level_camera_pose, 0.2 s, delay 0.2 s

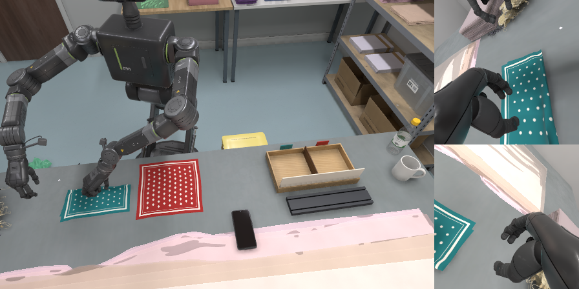R -709 949 557, 0 100 0, 12 0 -99, 40, tips 15 19 124, 24 74 126, 7 75 125, -10 40 66, -21 39 59. L -482 1004 582, -2 100 -4, 87 3 49, 40, tips 15 -20 124, 24 -74 125, 6 -75 125, -10 -40 66, -21 -39 60. Base. Camera 1081, 0 77 64, 100 -1 0
R323737389500600500512500401040t500500500i500500500m500500500r500500500l500500500 L380751396498600496587503549040t500500500i500500500m500500500r500500500l500500500 B500500500

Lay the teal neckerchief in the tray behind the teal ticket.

Rr500500499 L374750393499600499598501520040t500501500r500500499
